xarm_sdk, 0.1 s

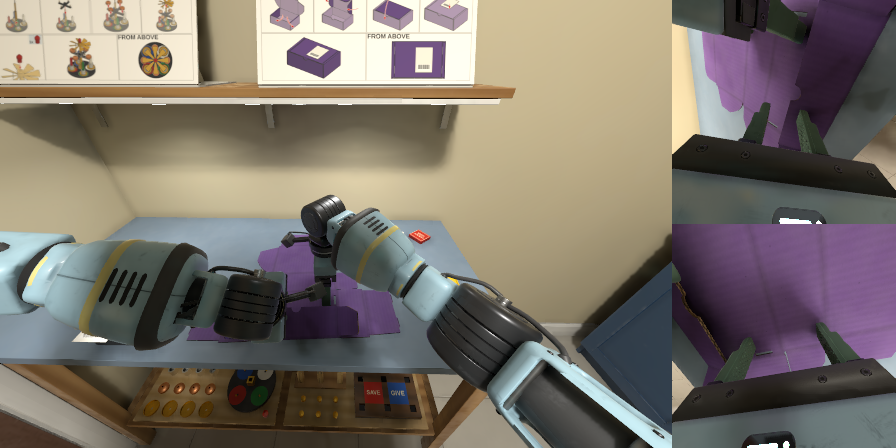R 620 24 15, 0 0 -100, 100 4 0, 86. L 538 115 47, 59 3 -81, -81 -3 -59, 39. Base. Camera 231 0 466, 83 0 -56, 0 -100 0
right.set_servo_cartesian([620.4, 24.1, 14.9, 179.9, -0.2, 92.5])
right.set_gripper_position(662)
left.set_servo_cartesian([537.7, 115.3, 46.7, -143.7, 0.0, -87.5])
left.set_gripper_position(298)
base.move(0.0, 0.0, 0.0)

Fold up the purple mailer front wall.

right.set_servo_cartesian([619.6, 23.9, 7.6, 180.3, -0.2, 92.4])
right.set_gripper_position(669)
left.set_servo_cartesian([539.6, 115.8, 37.9, -143.9, -0.1, -87.3])
left.set_gripper_position(306)
base.move(0.1, 0.0, 0.0)
